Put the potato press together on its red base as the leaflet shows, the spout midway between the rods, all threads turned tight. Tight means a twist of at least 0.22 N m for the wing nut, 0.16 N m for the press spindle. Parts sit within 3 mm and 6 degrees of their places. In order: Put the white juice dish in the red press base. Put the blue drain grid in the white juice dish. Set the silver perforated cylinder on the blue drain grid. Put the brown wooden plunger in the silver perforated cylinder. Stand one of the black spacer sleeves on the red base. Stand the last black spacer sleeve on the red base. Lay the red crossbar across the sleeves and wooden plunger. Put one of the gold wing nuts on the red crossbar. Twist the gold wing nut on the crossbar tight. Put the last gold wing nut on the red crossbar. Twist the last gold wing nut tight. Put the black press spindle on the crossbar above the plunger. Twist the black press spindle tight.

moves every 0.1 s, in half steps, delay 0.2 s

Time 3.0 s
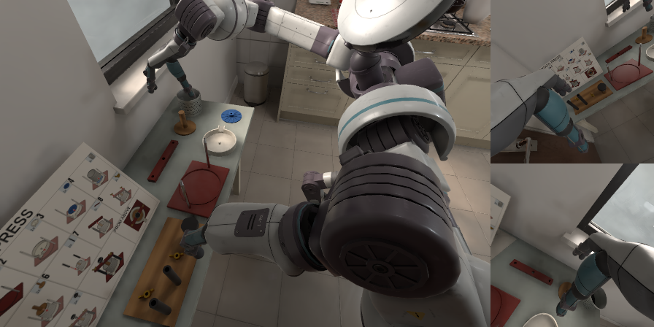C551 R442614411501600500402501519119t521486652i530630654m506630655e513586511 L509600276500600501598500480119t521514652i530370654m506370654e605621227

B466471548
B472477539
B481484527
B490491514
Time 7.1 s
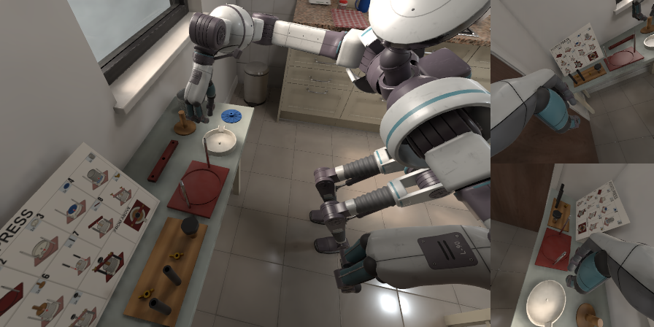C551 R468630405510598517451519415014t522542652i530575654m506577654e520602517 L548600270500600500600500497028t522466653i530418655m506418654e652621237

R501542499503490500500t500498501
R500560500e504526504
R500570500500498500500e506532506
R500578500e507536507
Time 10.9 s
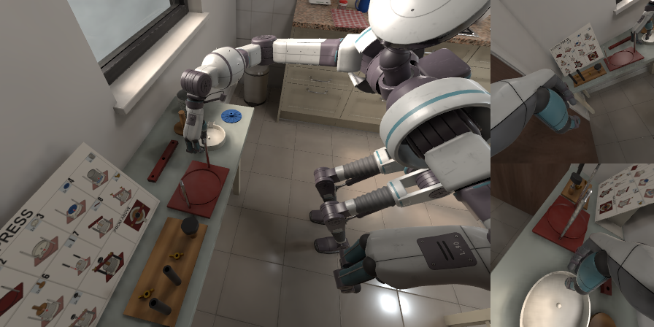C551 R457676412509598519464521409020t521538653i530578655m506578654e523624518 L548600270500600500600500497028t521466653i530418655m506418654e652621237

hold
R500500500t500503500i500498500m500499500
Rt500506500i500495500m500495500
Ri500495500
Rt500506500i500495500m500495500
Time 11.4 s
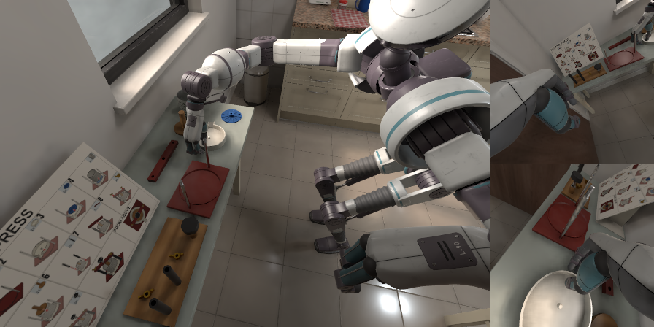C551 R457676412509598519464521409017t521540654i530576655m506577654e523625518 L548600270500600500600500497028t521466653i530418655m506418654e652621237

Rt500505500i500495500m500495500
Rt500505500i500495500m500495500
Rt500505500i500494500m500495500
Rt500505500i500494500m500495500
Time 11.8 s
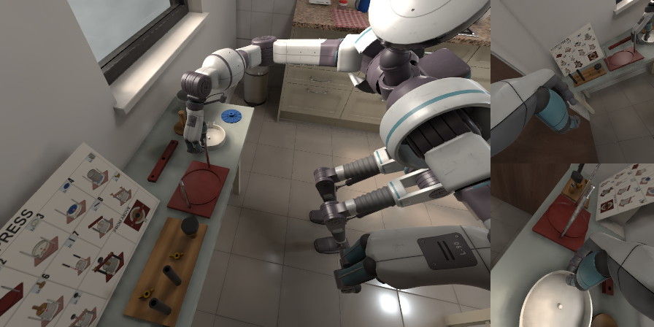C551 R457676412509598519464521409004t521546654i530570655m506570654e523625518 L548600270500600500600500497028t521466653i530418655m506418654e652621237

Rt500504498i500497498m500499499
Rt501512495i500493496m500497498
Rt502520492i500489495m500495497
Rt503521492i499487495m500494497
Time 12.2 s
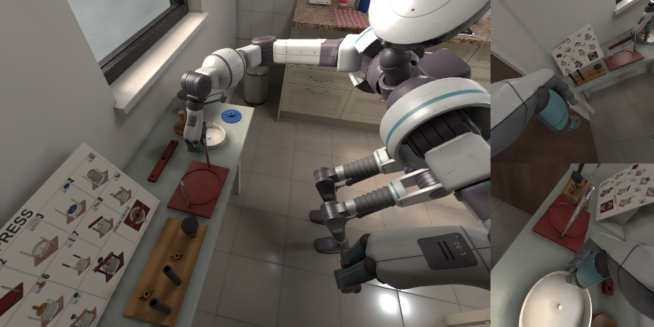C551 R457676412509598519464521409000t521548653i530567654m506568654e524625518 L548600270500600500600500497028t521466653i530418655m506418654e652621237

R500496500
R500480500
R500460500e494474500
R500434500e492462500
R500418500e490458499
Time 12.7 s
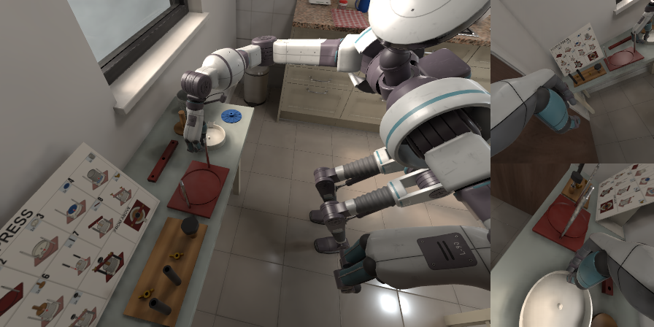C551 R457674412508598519464521409000t521549653i529567654m505568654e523623518 L548600270500600500600500497028t521466653i530418655m506418654e652621237

R501414499e490458496
R501426499
R500444500
R500464500
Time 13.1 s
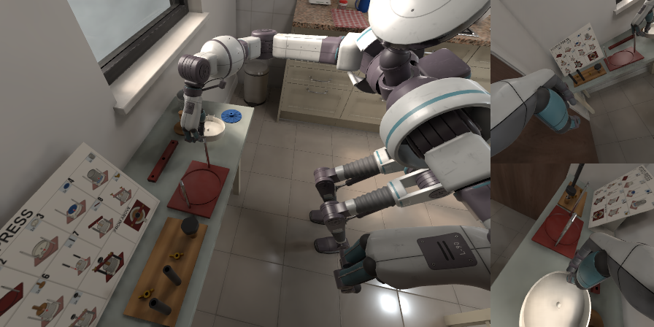C551 R457657412508598519464521409000t521549653i529567654m505568654e522614518 L548600270500600500600500497028t521466653i530418655m506418654e652621237

R500480500
R500494500
hold
R500500500501500499500
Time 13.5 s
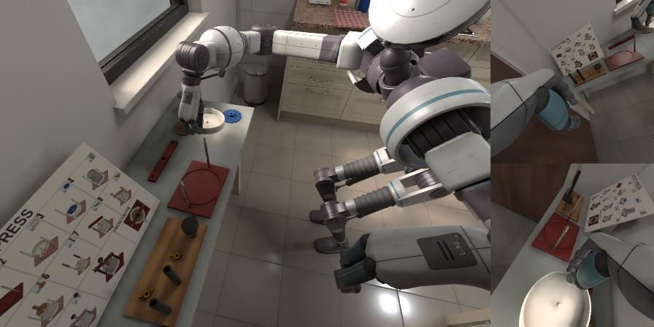C551 R457651412508598519464521409000t521549653i529567654m505568654e521612517 L548600270500600500600500497028t521466653i530418655m506418654e652621237

R500494500
R500474500
R499454499503502500500
R500444497503508500500
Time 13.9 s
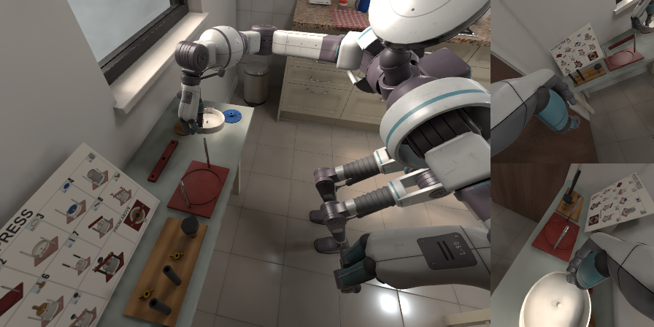C551 R457650412509598519465521409000t521549653i529567654m505568654e521612517 L548600270500600500600500497028t521466653i530418655m506418654e652621237

R499446496503518500500e497464500
R499456493501528499500e497462500
R496462490503534497500e493470490
R493466482503538497500e491474486
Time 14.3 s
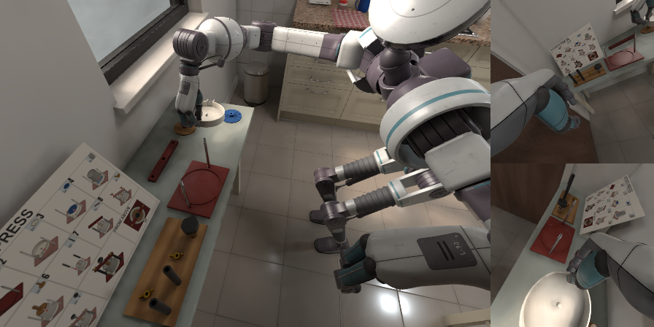C551 R456640411510598519456522413000t521549653i529567654m505568654e520605516 L548600270500600500600500497028t521466653i530418655m506418654e652621237

R490468476503538500500e489472480
R490472470503538500500e487472476
R489474466503540497500e483472466
R487478462503540497500e483474463
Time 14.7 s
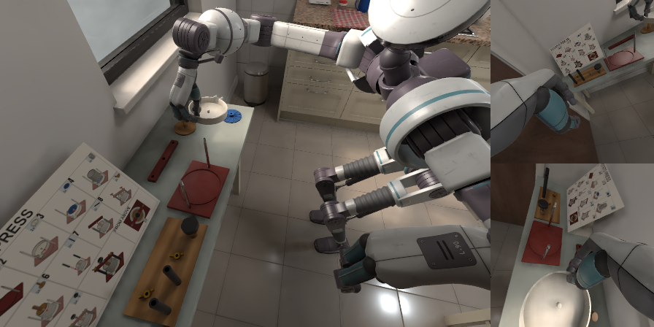C551 R455633407517597517435524428000t521549653i529567654m505568654e517599512 L548600270500600500600500497028t521466653i530418655m506418654e652621237

R486482460501538499500e481476459
R488484460501538499500e484476462
R489486463501538499500
R487484465501538499500
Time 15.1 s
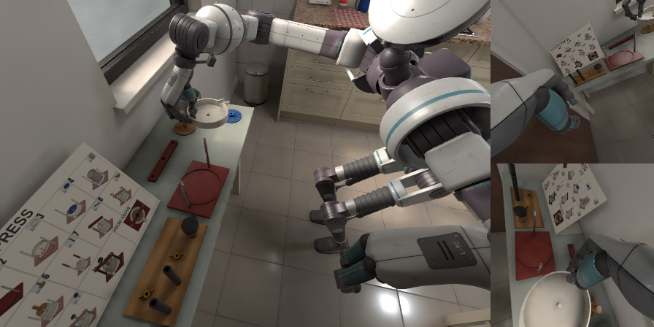C551 R453629399523597512417526450000t521549653i529567654m505568654e514594504 L548600270500600500600500497028t521466653i530418655m506418654e652621237

R489486463503538497500
R489488466503538497500
R490486465501538499500
R490486465501540499500e490476456
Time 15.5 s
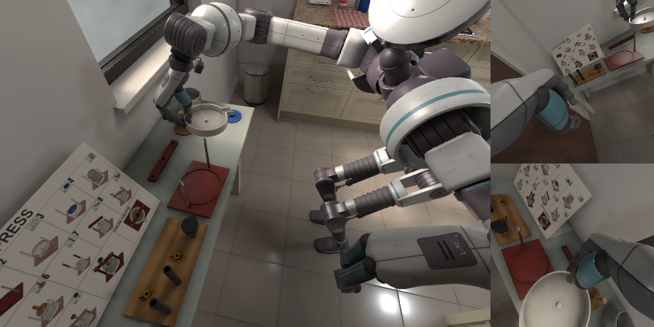C551 R450626391527596506407528475000t521549653i529567654m505568654e510590494 L548600271500600500600500497028t521466653i530418655m506418654e652621237

R489488463500540497500e490480453
R487488462500538497500e488482446
R488492460500538497500e490488448
R490496465501538499500e491488449
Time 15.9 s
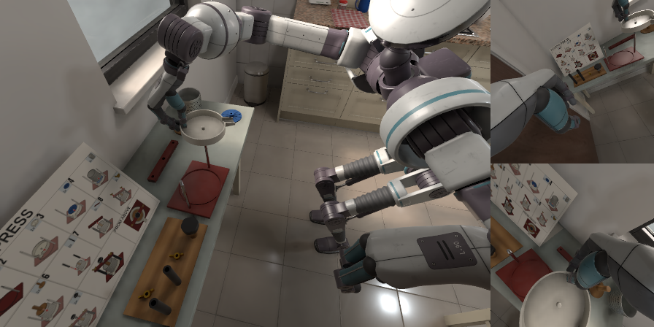C551 R448624384529596497404529503000t521549653i529567654m505567654e508587484 L548600271500600500600500497028t521466653i530418655m506418654e652621237

R491504472500538497500e493496456
R493510476499538499500e494500463
R496518482499538499500t502520492e496504470
R497524489500536497500e500490480
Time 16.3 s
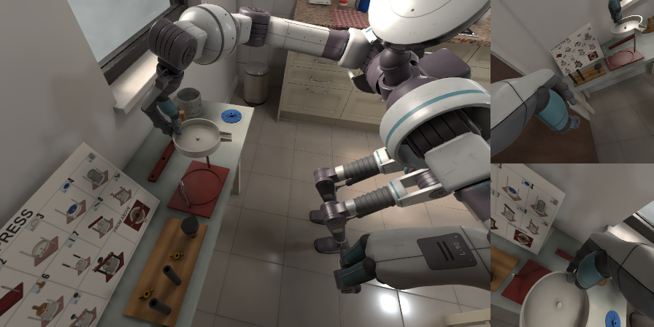C551 R446623376529595489410531529000t521549653i529567654m505567654e506585475 L548600270500600500600500497028t521466653i530418655m506418654e652621237

R500530494500532497500e501482487
R499554499500520500500e500508500
R499580501500508500500e497534506
R499604501e496552507
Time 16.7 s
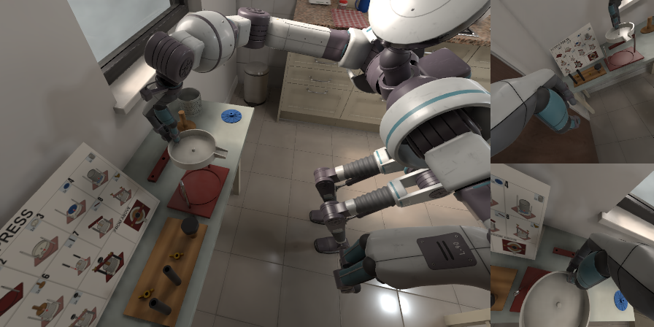C551 R445630374526595482420532551000t521549653i529567654m505567654e506585472 L548600270500600500600500497028t521466653i530418655m506418654e652621237

R500610500499500499500e497556508
R500610500e499558507
R501600501e499554504
R501578501e500542503
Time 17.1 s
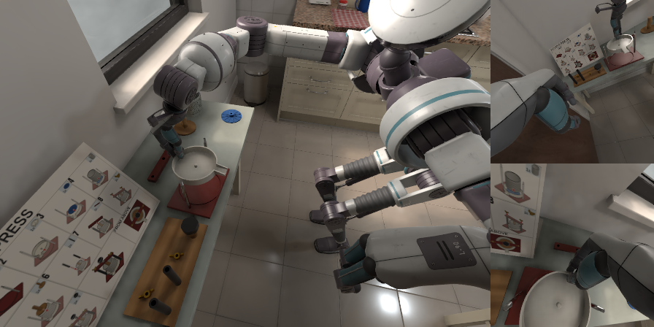C551 R445652374526595481421532552000t521549653i529567654m505567654e505596473 L548600270500600500600500497028t521466653i530418655m506418654e652621237

R501556499e500530500
R499530499
R503520500
R500508500
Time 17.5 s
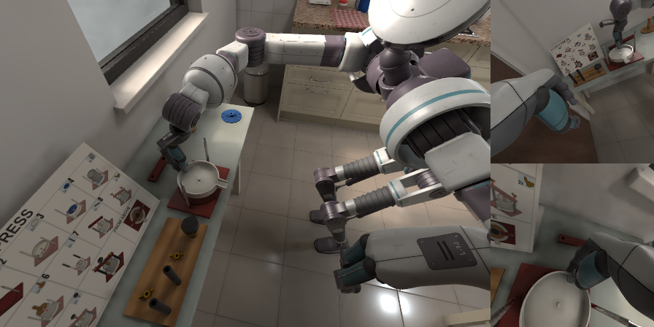C551 R445667374526595481421532552000t521549653i529567654m505567654e505603473 L548600270500600500600500497028t521466653i530418655m506418654e652621237

hold
R500498500
hold
hold
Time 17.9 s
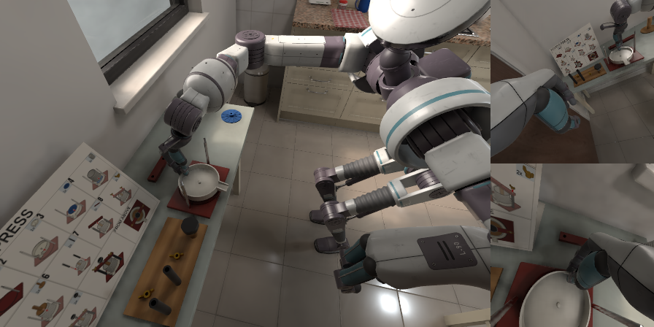C551 R445669374526595481421532552000t521549653i529567654m505567654e505604473 L548600270500600500600500497028t521466653i530418655m506418654e652621237

hold
R499508501499502499500
R496518501
R497522503
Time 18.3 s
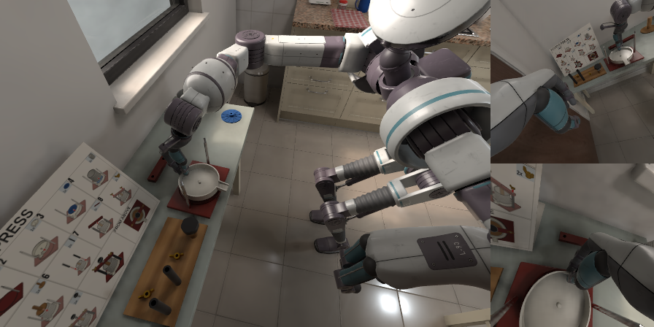C551 R445669374526595481421532552000t521549653i529567654m505567654e505604473 L548600270500600500600500497028t521466653i530418655m506418654e652621237

R500516500
R500508500
hold
hold
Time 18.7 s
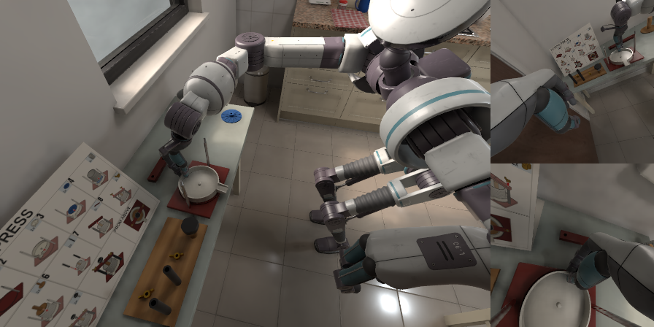C551 R445673374526595480421532553000t521549653i529567654m505567654e505606473 L548600270500600500600500497028t521466653i530418655m506418654e652621237

hold
R501500499500500500500t501510497i500493498m500498499
Rt499500500i500499500m500499500
Rt500499500i500501500m500501500
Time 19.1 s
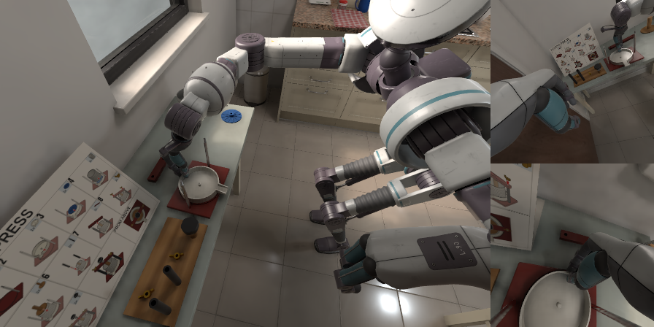C551 R445673374526595480421532553000t521549653i529567654m505568654e505606473 L548600270500600500600500497028t521466653i530418655m506418654e652621237

hold
Rt500500499i500502500m500502500
Ri500502500
Rt501496500i500506500m500505500
Rt501492500i500511500m500507500
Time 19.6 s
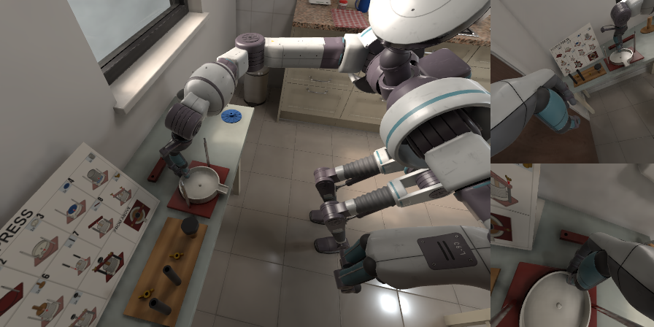C551 R445673374526595480421532553003t521546653i529568654m505569654e505606473 L548600270500600500600500497028t521466653i530418655m506418654e652621237

Rt501492500i500511500
Rt500496500i501509500
Ri501501500m501502501
Ri500498501
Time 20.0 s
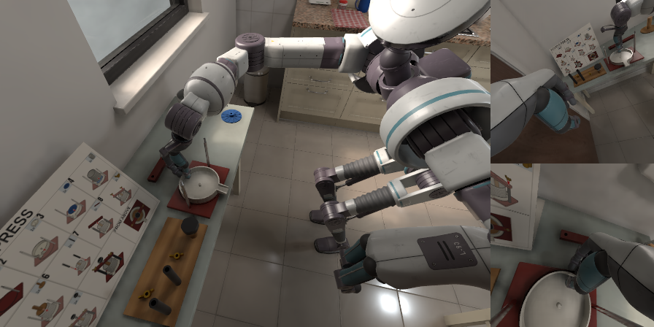C551 R445673374526595480421532553019t521538653i529580654m505576654e505607473 L548600270500600500600500497028t521466653i530418655m506418654e652621237

R500490500
R501470501i500498500
R501442504501500504500e499462504
R503418506507500510500e499442501
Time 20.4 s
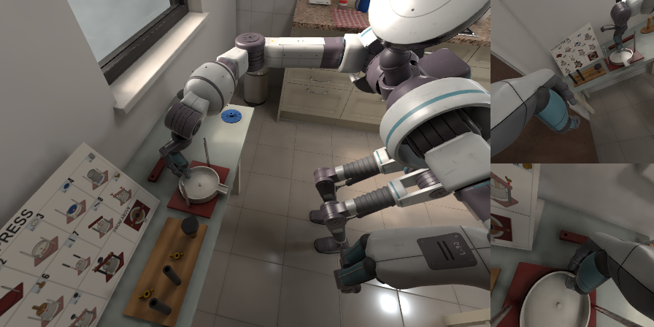C551 R445670374526595480421532553019t521539653i530578655m506577655e505605473 L548600270500600500600500497028t521466653i530418655m506418654e652621237

R509404511513500515500e501430504
R516402521514500517500
R517404531514498517500
R519408538513498515500
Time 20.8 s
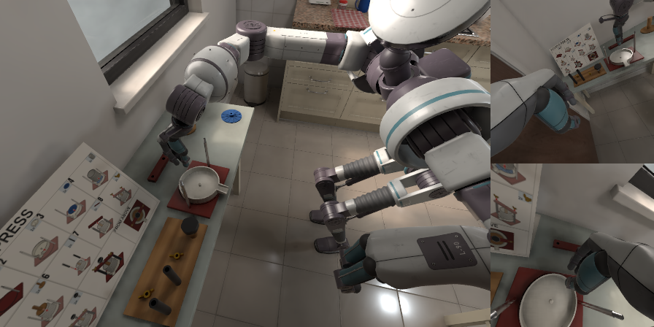C551 R446652377516598487419521555018t521539653i530577654m506577655e506592475 L548600270500600501600500497028t521466653i530418655m506418654e652621237

R519420535511500514500e511440525
R516434530510500513500
R513446524509500508500
R511454520507500507500e509460511
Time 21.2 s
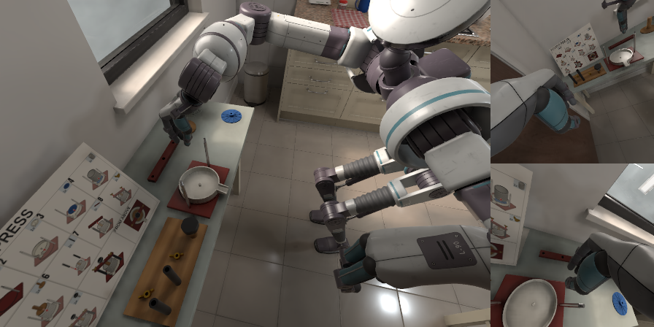C551 R449635385505600495417507555018t521539653i530577654m506577655e508581481 L548600271500600500600500497028t521466653i530418655m506418654e652621237

R509468514506500506500e510460507
R504484507e506476503
Re501492499
hold
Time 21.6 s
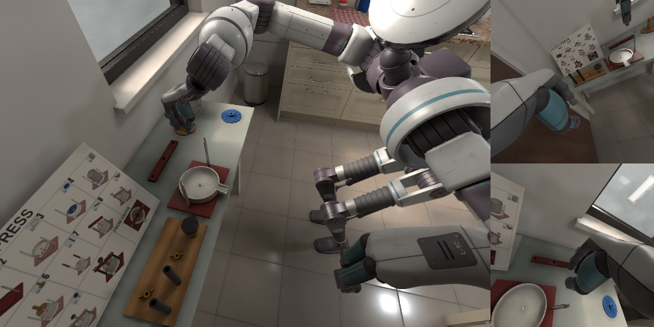C551 R451628388501600499417501555018t521539653i530577654m506577655e510574483 L549600271500600500600500497028t521466653i530418655m506418654e652621237

hold
Rt500499501i500503501m500500499
R500500500t500488502i499516503m500491493
Rt500470503i496534503m501478471
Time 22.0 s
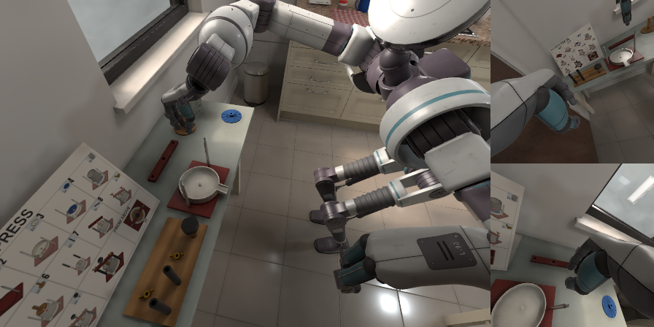C551 R451628388501600499417501555019t521538653i530577655m506577654e510573483 L548600270500600500600500497028t521466653i530418655m506418654e652621237

Rt500458500i494540500m502479453
Rt501464498i493536495m502487453
Rt500474496m501498468
Rm500500485
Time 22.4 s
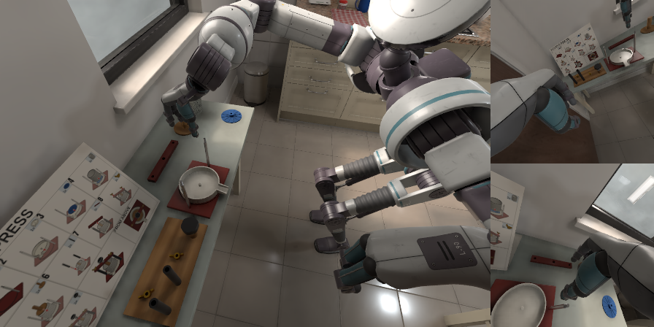C551 R451628388501600499417501555067t521500655i524620656m508554609e510573483 L548600270500600500600500497028t521466653i530418655m506418654e652621237

Rt500493498
Rm500500498
hold
hold
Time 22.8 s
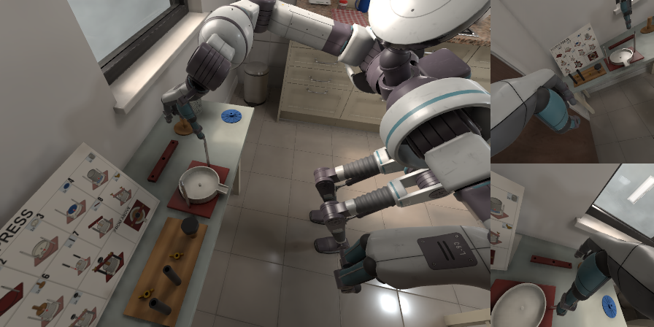C551 R451628388501600499417501555083t521486652i522626654m508554594e510573483 L548600270500600500600500497028t521466653i530418655m506418654e652621237

R506506511t500503501i499496501
R510510524t500506501i499493500
R513514532500498500500t500510501i500490500
R516516535t500511501i500490500
R519520544500496500500t500511500i500491500
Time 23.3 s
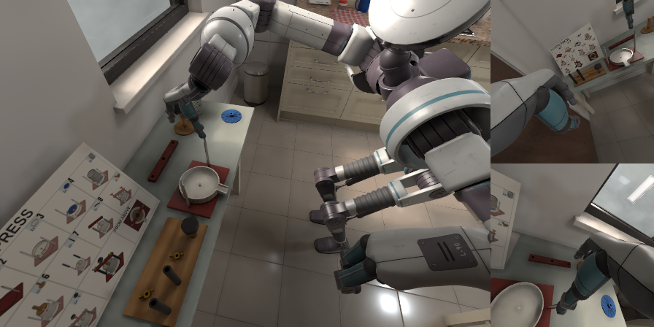C551 R453630392501600499416501555073t522492653i521618655m508554593e510575487 L548600270500600501600500497028t521466653i530418655m506418654e652621237

R521522549t500511500i500490500e516508555
R521524555501496499500t500511500i500490496e519508558
R523524556501496499500t500509499i501490491e522508561
R524528558499496499500t500510493i502491486
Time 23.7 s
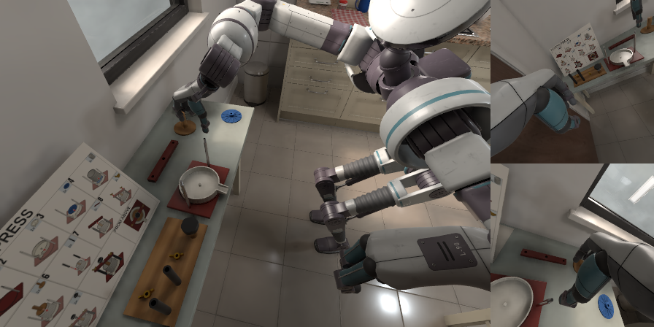C551 R457634402500600499415501553053t522506653i522605654m508554593e514577498 L548600270500600501600501497028t521466653i530418655m506418654e652621237

R524526555499496499500t501511487i502491484
R524526555t502510483i502491489
R524526555501496499500e527508555
R523526556t501506492
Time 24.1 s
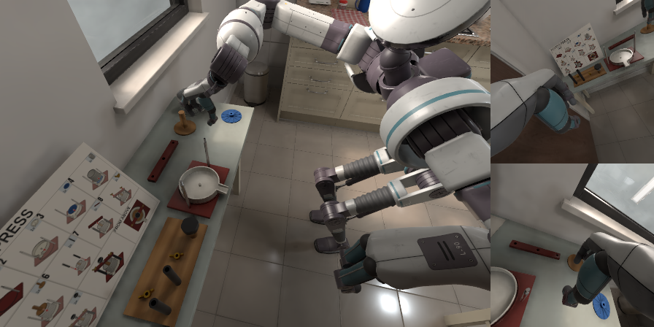C551 R462640414501600499414501550033t523520642i524592636m508554593e519580511 L548600271500600501600501497028t521466653i530418655m506418654e652621237

R523524556500496500500i500496500
R526526556500496500500t500504498
R524526558500496500500i500498500
R523526556t500502500e536514552
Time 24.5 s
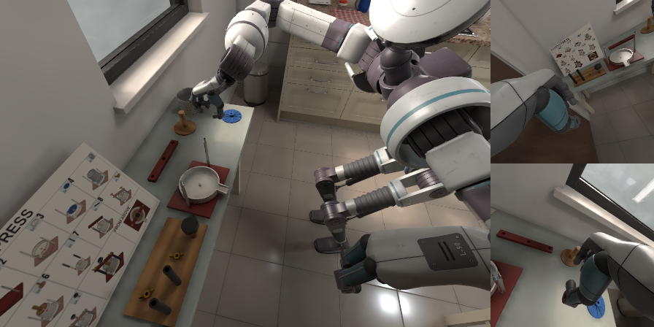C551 R467645426501600499412501548024t524526634i525587635m508554593e525583523 L548600270500600501600500497028t521466653i530418655m506418654e652621237

R523526556500496500500t500502500e540512554
R524524555t500502499i500497499m500500499e541512552
R526524556501496499500t500501500i500499500e543512551
R524526555501496499500t500501500i500499500e543514548
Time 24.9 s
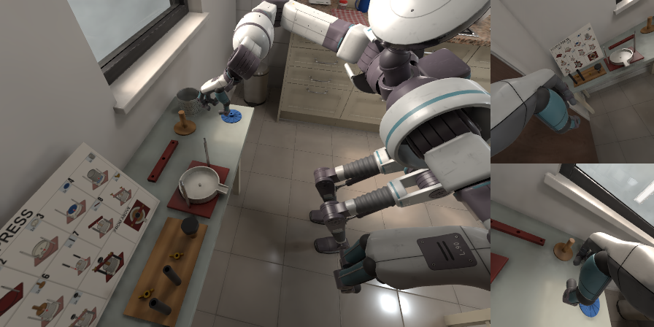C551 R472650437500600499411501545021t524528633i525586635m508554593e534586535 L548600270499600501600501497028t521466653i530418655m506418654e652621237

R523526556500496500500t500501500i500501500e548514551
R523528556i500501500e551516553
R523526556500496500500e553516549
R526526556e555514549
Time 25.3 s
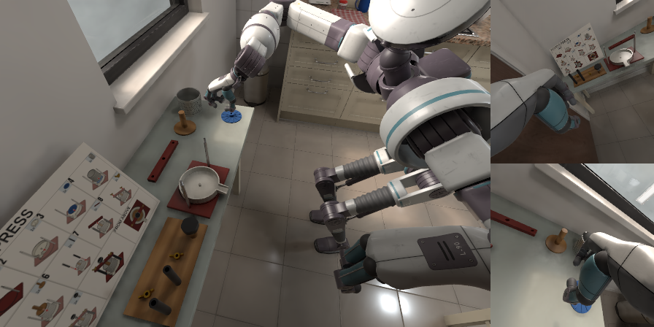C551 R477656449500600499410501543020t524530633i525585635m508554593e544589546 L548600270500600501600500497028t521466653i530418655m506418654e652621237

R524524555500496500500
R524528555
R521532552500498500500
R520536545499496499500
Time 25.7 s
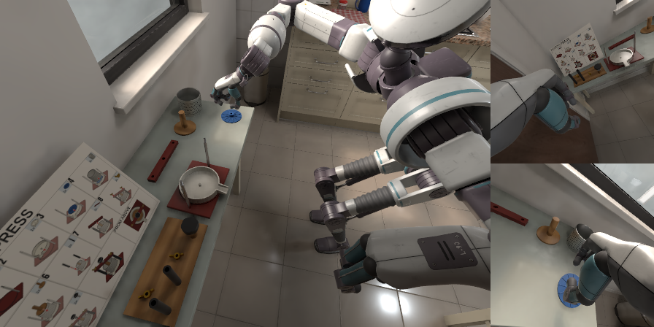C551 R482662461500600499409501540020t524530633i525586635m508554593e555593555 L549600270500600501600500497028t521466653i530418655m506418654e652621237

R516540535
R510536524500498500500
R506532514e511508506
R501524507500498500500
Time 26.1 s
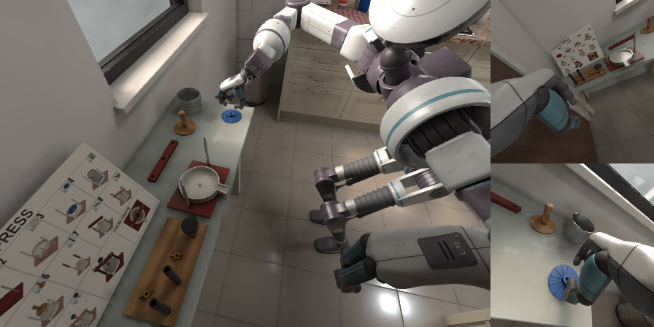C551 R486669469501600499408501538020t524530633i525586635m508554593e564597561 L548600271499600501600501497028t521466653i530418655m506418654e652621237

R500516503
R501514501
R501512501
hold
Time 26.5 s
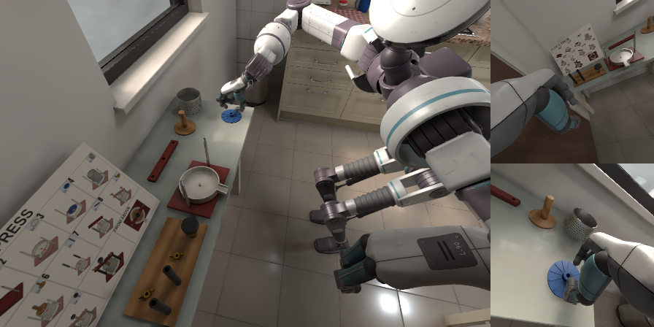C551 R486674470501600499407501538020t524530633i525586635m508554593e565598561 L548600270500600501600500497028t521466653i530418655m506418654e652621237

R500502500
hold
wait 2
R499516499
R497530500503500500500
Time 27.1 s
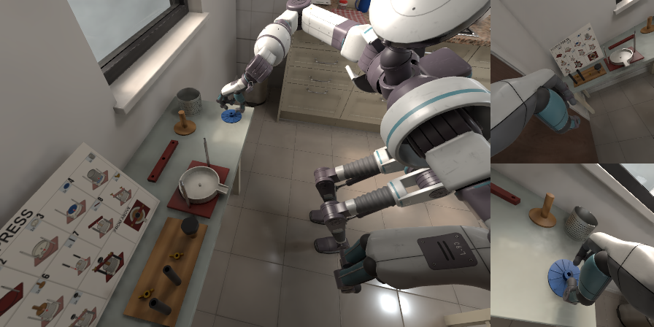C551 R486674470501600499407501538020t524530633i525586635m508554593e565599561 L548600270500600500600500497028t521466653i530418655m506418654e652621237

R497534500
R500524500
R501516501
R500510500
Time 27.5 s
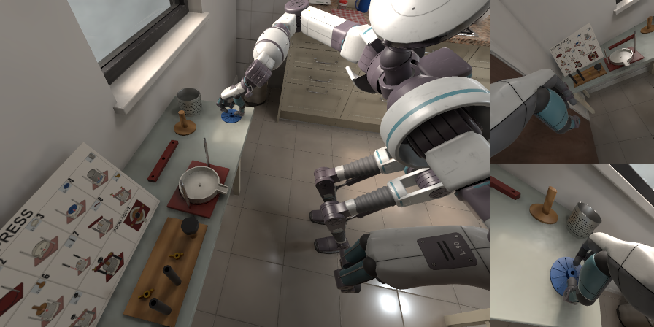C551 R486680470501600500407501538020t524530633i525586635m508554593e563601560 L548600270500600500600500497028t521466653i530418655m506418654e652621237

hold
hold
Rt500501500i500499500
Rt500505500i500496500
hold
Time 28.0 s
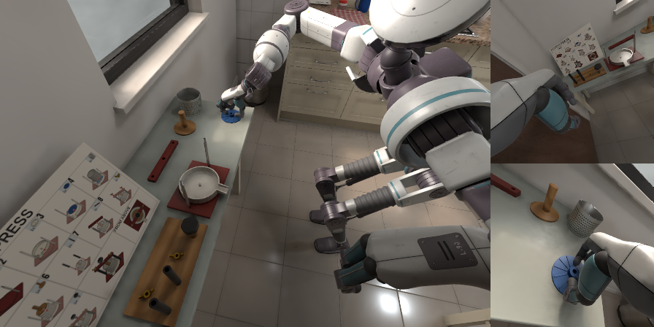C551 R486681470501600500407501538019t524530633i525585635m508554593e563602560 L548600270500600500600500497028t521466653i530418655m506418654e652621237

Ri500496501
Rt500502500i500496501
Rt500502500i500496501
Rt500502500i501496500
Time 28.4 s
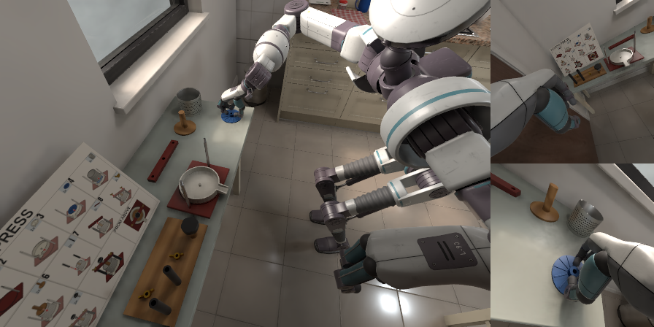C551 R486681470501600500407501538012t524535633i526580635m508554592e563602560 L548600270500600500600500497028t521466653i530418655m506418654e652621237

Rt500500499i500499499
Rt501504498i501495498m500500497
Rt501508496i501492496m500500496
Rt501509497i501491497
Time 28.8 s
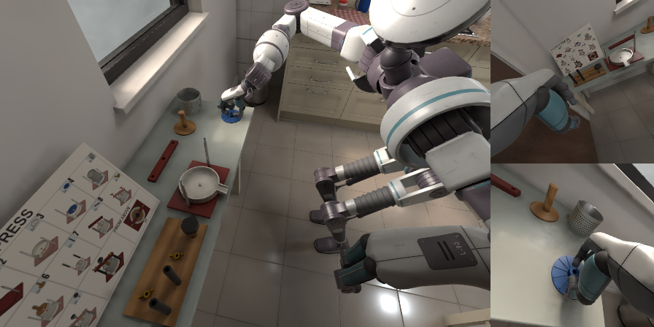C551 R486682470501600500407501538011t524535633i526578634m508554592e563602560 L548600270500600500600500497028t521466653i530418655m506418654e652621237

R500496500t501510497i502490497m500500496e500488503
R500490500t501510497m500500496e501488504
R500482500
R500478500500500500500t501509497i501492497m501500496
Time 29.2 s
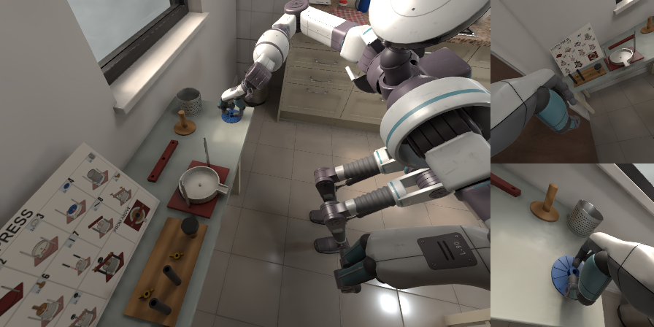C551 R486681470501600500407501538009t524536633i527577635m508554587e563601560 L548600270500600500600500497028t521466653i530418655m506418654e652621237

R500468500t501506498i500495498m501500496
R500460500t501504498i500496498
R500452500m500500496
R500448500m500501497e506476503
